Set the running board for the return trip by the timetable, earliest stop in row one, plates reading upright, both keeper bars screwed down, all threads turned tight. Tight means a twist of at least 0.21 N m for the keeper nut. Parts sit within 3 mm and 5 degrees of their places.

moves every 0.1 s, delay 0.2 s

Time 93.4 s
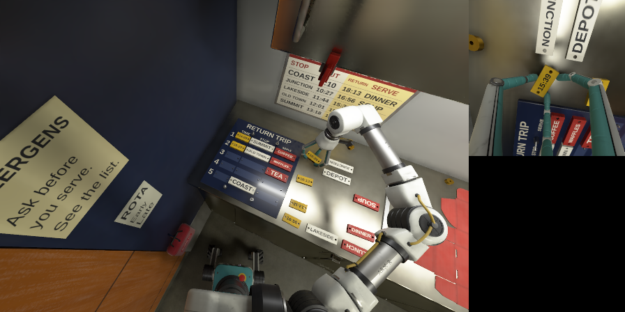C563 R588703350500600500430500429044t500471700i524515699m476515699e622642268

R499492499t500509498i493494499m507494498
R499482499i496494499m504494499
R491468499500499500500
R478456499500497500500i496493499m504493499
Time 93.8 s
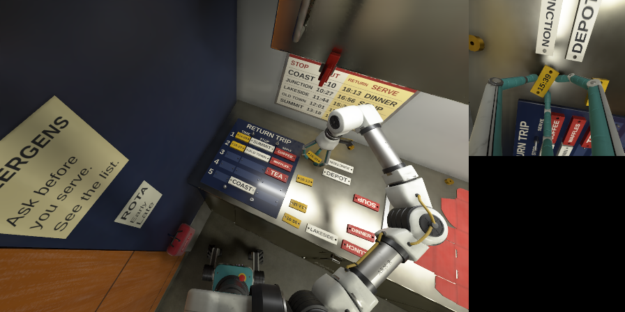C563 R588700350500600500430500429040t500472699i521514699m479514698e622641268

R457459499500496500500e483482517
R437472500500494500500e478484522
R422487500500492500500
R415495500500492500500
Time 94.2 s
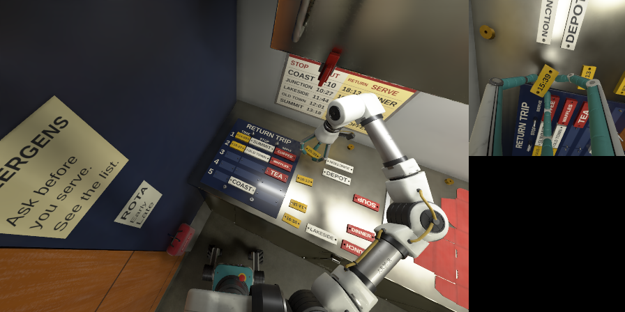C563 R577689350500600500433500426040t500471699i521514699m479514699e617635272

R413498500500492500500i497493498m503493498
R412499499500492500500
R412499499500491500500
R412499499500491501500
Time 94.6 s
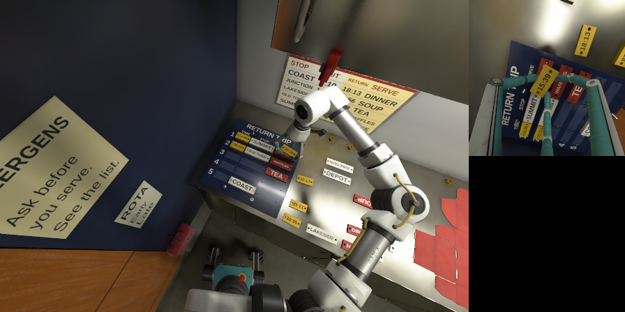C563 R549688350500600500440500420040t500471699i521514699m479513698e605633284

R413498500500492501500i498493499m502493499e448494531
R413498500500492501500
R415501499500492500500
R418505499500492500500
